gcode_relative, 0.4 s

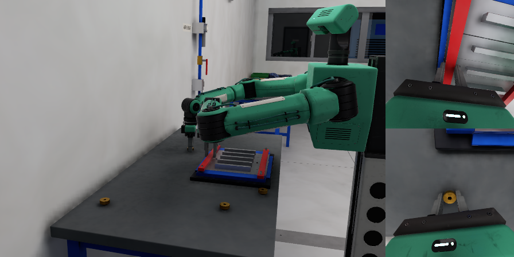R 662 -172 865, 0 0 -100, -18 98 0, 31. L 529 2 900, 0 1 -100, -100 1 0, 24. Base. Camera 251 1453 1356, 23 -95 -23, -97 -24 1

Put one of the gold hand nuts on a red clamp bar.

T1 G91 G1 X-10.3 Y-0.2 Z49.9 A0.2 B0.1 C2.2 S16.6
T2 G91 G1 X0.3 Y0.5 Z-7.2 A0.0 B0.0 C0.0 S37.9
